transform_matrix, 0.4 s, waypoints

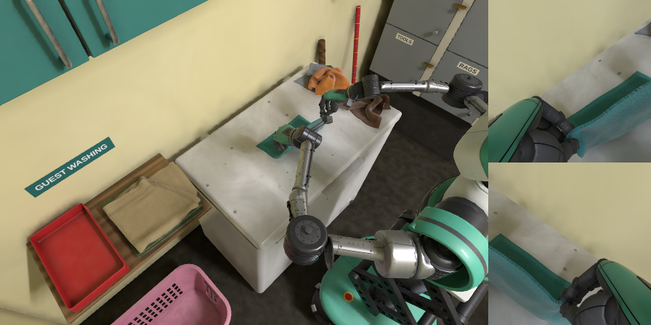R 583 -101 986, 5 14 -99, 100 8 6, 0, tips 17 47 122, 24 55 127, 8 53 126, -12 47 122, -28 49 110. L 582 108 983, 4 -15 -99, -99 9 -5, 0, tips 18 -49 121, 21 -59 126, 4 -49 123, -12 -48 122, -28 -50 109. Base. Camera 143 675 1906, 44 -35 -83, -67 -74 -4
right matrix: -0.085 0.995 0.051 0.583 0.987 0.077 0.139 -0.101 0.134 0.062 -0.989 0.986; gripper: 0.000; thumb: 0.017 0.047 0.122; index: 0.024 0.055 0.127; middle: 0.008 0.053 0.126; ring: -0.012 0.047 0.122; little: -0.028 0.049 0.110
left matrix: -0.094 -0.995 0.040 0.582 -0.985 0.087 -0.147 0.108 0.143 -0.054 -0.988 0.983; gripper: 0.000; thumb: 0.018 -0.049 0.121; index: 0.021 -0.059 0.126; middle: 0.004 -0.049 0.123; ring: -0.012 -0.048 0.122; little: -0.028 -0.050 0.109
base: 0.000 0.000 0.000

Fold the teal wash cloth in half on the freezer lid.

right matrix: -0.084 0.995 0.045 0.572 0.987 0.077 0.140 -0.101 0.136 0.056 -0.989 0.977; thumb: 0.021 0.079 0.100; index: 0.018 0.027 0.113; middle: 0.005 0.039 0.119
left matrix: -0.094 -0.995 0.036 0.571 -0.985 0.088 -0.148 0.108 0.144 -0.050 -0.988 0.974; thumb: 0.021 -0.079 0.102; index: 0.019 -0.031 0.113; middle: 0.005 -0.042 0.119
